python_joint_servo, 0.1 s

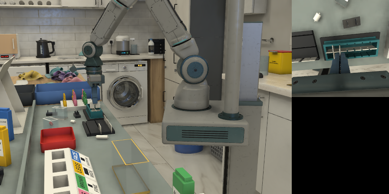R joints -10 24 -16 121 11 37 -38, 480 -29 77, 0 0 -100, 40 -92 0, 1. Torso joints 537. Base. Camera 110 1258 381, 11 -97 -21, -99 -11 -1
arm.servo_j([-0.168, 0.420, -0.282, 2.106, 0.195, 0.638, -0.655])
arm.gripper.move(0.001)
torso.move(0.537)
base.move(0.000, 0.000, 0.000)

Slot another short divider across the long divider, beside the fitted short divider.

arm.servo_j([-0.165, 0.424, -0.278, 2.108, 0.196, 0.633, -0.664])
arm.gripper.move(0.000)
